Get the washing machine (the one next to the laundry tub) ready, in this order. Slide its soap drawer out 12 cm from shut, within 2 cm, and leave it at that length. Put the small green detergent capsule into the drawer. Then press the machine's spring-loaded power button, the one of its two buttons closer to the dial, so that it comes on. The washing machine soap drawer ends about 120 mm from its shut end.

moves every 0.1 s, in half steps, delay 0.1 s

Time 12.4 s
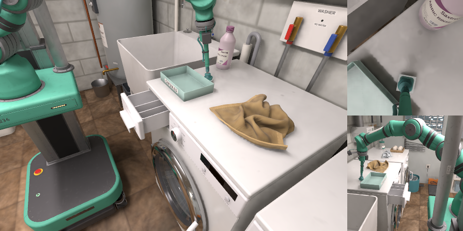C539 R539590435519598503598481499000e432489417

hold
hold
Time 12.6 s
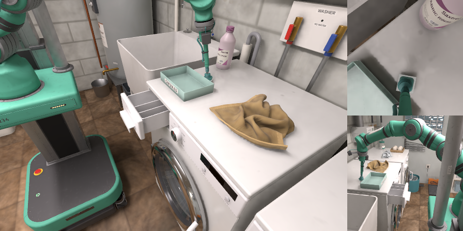C539 R538590435519598503598481499000e432489417

R503478499501500498500
R501452498501500496500
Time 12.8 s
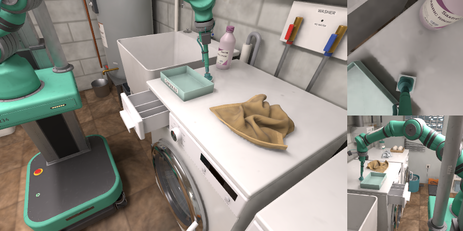C539 R538590435519598503598481499000e432489417

R498426499503500493500
R491420496501500492500
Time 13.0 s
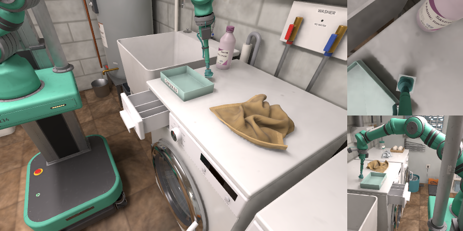C539 R538583435521598503598479499000e431487417

R476430491502500490500
R460446487502500490500
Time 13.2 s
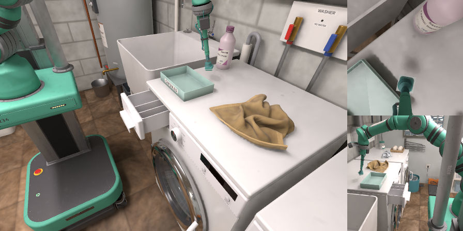C539 R537575434525597504597475498000e427481416

R448456484502502490500
R441470481502502490500
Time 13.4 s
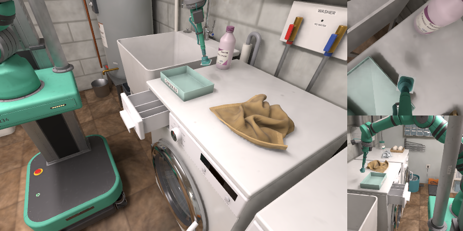C539 R532569433529596505596471498000e420474415

R433482479502502490500
R430486477502502490500e420442486
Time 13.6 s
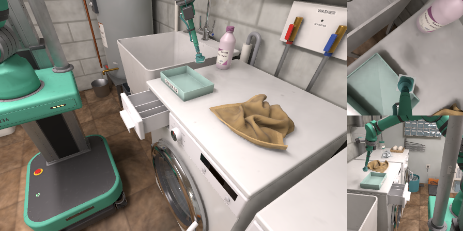C539 R525567431534594505594467497000e411467413

R422486474501502492500
R415488471500502494500
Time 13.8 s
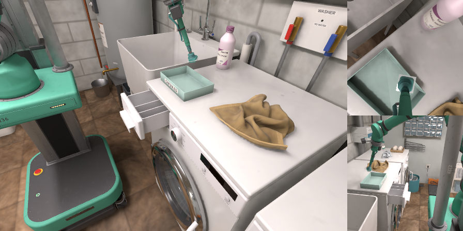C539 R517565428538592506593462496000e402461411

R406494470500504496500
R402498471500504500500
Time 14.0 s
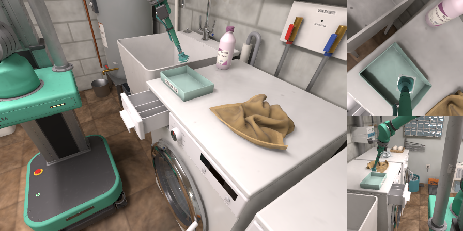C539 R507564425541591506591460495000e392455409

R402508471500504504500
R403518469499504508500
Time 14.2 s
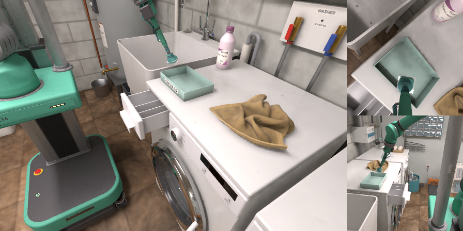C539 R496564422541591505591459494000e381452407

R406532470498504512500
R410544472498504516500
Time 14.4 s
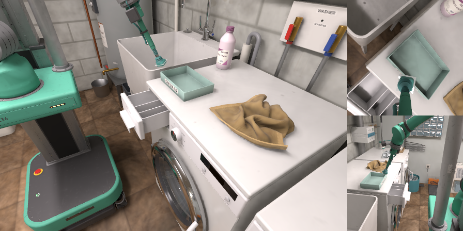C539 R485566418539592504592461492000e373450406

R418556473499504519500
R428564476499504519500
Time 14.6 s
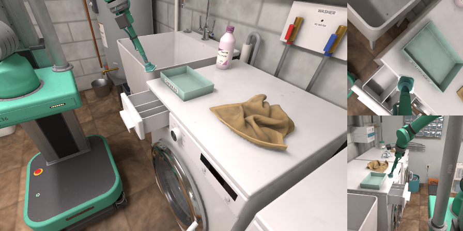C539 R475572415534594503594467491000e369449405

R449576482498504516500
R470584489499502513500
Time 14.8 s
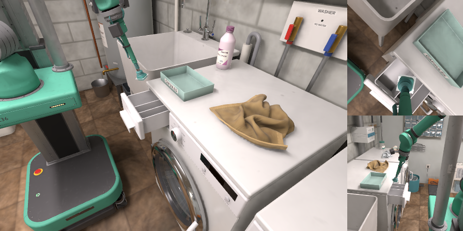C539 R468579413528596502596473490000e368450405

R488590493498500510500
R503588497499500508500
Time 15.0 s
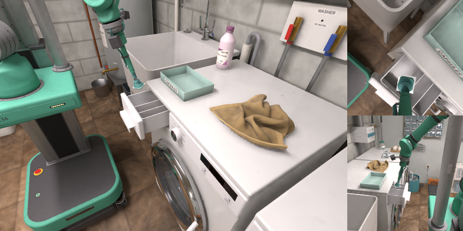C539 R465589412523597502597477490000e373451405

R508588501500500506500
R509584499500500504500
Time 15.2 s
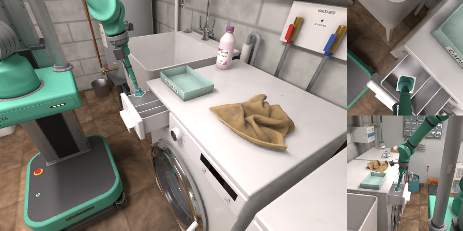C539 R466601412519598501598482490000e385456406

R507572498499500502500
R507560498
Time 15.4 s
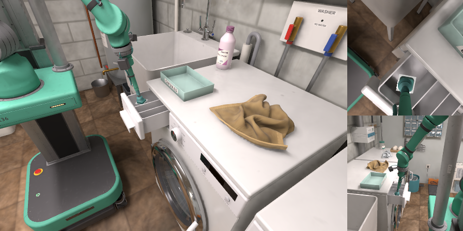C539 R466608412517598501598483490000e389458406

R504548500500500500500
R506532500500500500530
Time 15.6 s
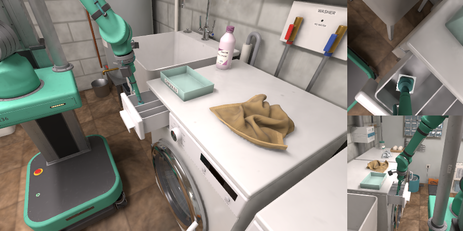C539 R467614412517599501598483490000e394462407

R503516499
hold
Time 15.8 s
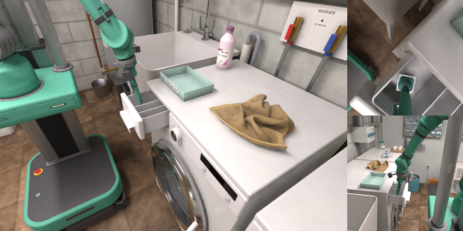C539 R467617412517599501598483490000e397464407

R500502500
hold
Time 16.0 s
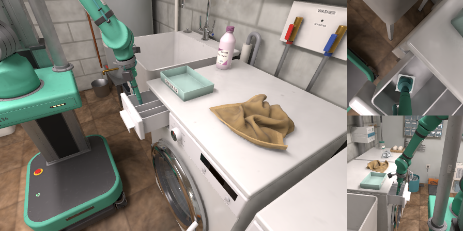C539 R468617412517599501598483490040e398464407

hold
hold
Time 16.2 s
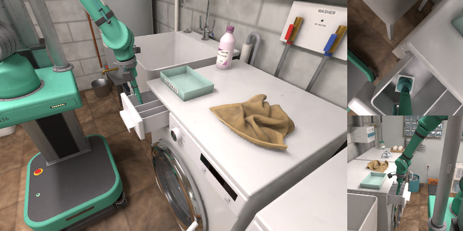C539 R468617412517599501598483490040e398464407

hold
R496470499503500499500
R492440499
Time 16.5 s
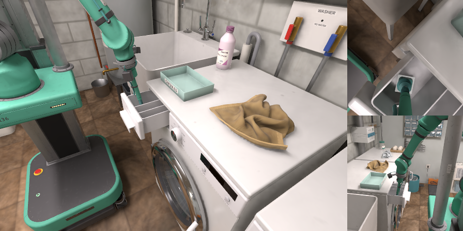C539 R467617412517599501598483490040e398464407

R488414498504500500500
R486402497504502500500
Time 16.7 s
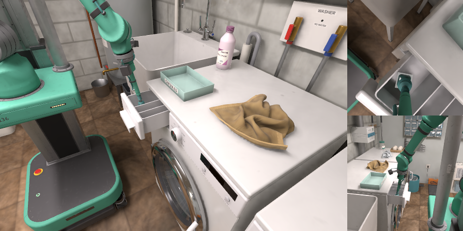C539 R466606412518598503598483489040e389459406

R488394491506504500500
R496396481509506499500
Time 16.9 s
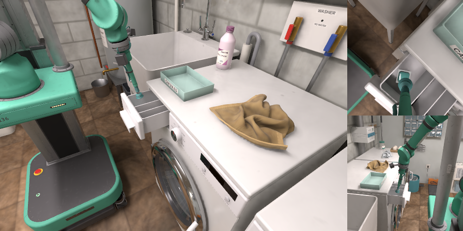C539 R465598411519598504598482488040e385456405

R513420456515512499500
R530448428522520498500
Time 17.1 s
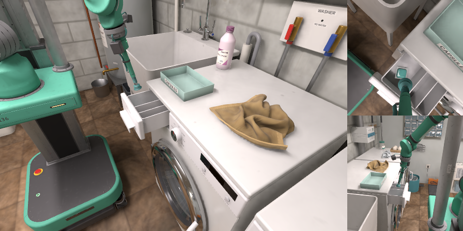C539 R465587409520598508597482484040e377452404

R543478410525526497500
R548494403526526495500
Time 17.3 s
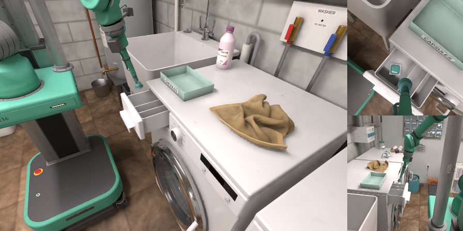C539 R470583400521597515595483475040e376452401

R548506403524524494500
R548510403524524492500
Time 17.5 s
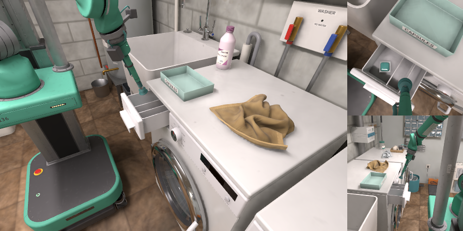C539 R475583390524594523592485464040e380453396

R548514403525524490500
R546518402524524488500
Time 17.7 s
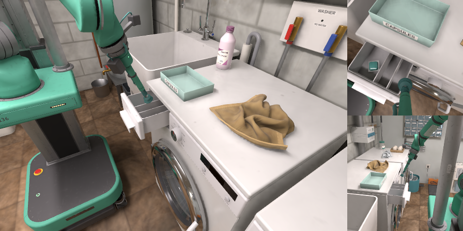C539 R481584379529591529588487454040e386456390

R544522403524522488500
R543528405524520488500
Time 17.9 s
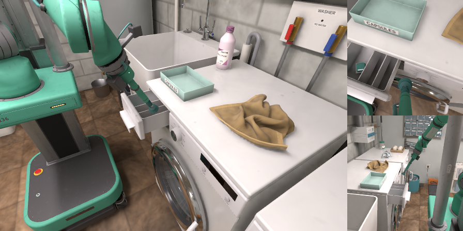C539 R486587368535587535583488446040e391461382

R544536408524518488500
R545540412522518487500
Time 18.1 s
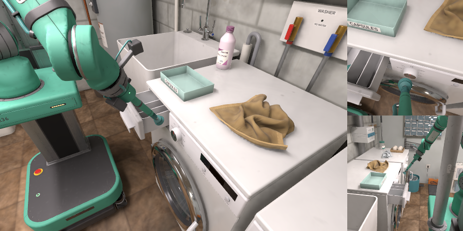C539 R491590358541582541579491439040e397467373

R544546418521516489500
R542552424520514488500
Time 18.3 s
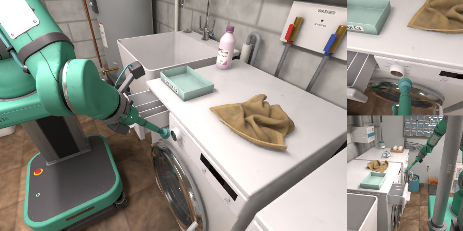C539 R496595348547576545575494434040e402474364

R541558432518512488500
R541558439515510489500
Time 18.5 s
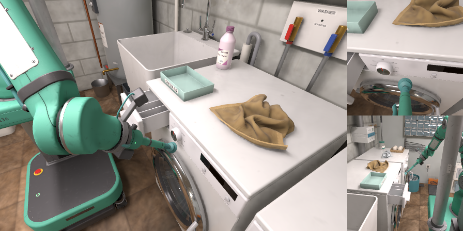C539 R501602340551571549572496430040e406484355

R544558448514508491500
R546556458512508490500
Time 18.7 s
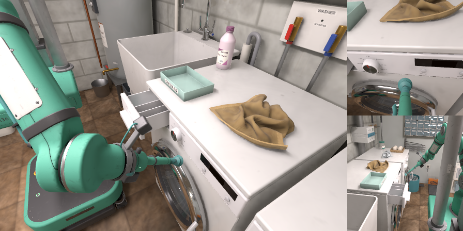C539 R506608334555566552570499428040e410494348

R550548476509508493500
R550532504504506495500
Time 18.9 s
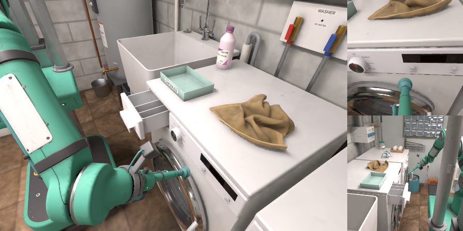C539 R511615330558562554568500427040e413505343

R547516522
R537510525
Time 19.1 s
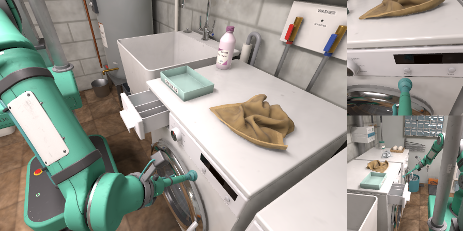C539 R517618331559560554567501426040e416511341

R529506520
R521504517
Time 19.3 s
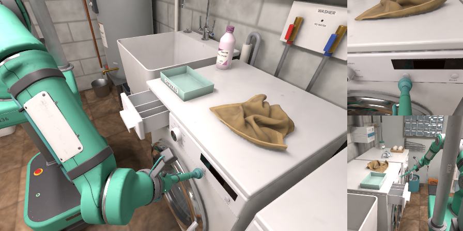C539 R522620334559560553567500426040e419513344

R515500512
hold
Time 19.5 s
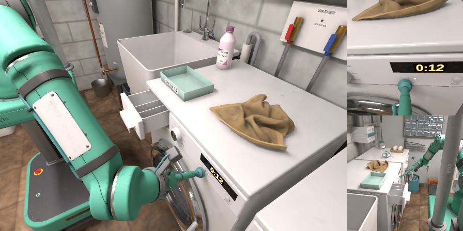C539 R523620335559560553567500425040e420514344

hold
hold
R482492491
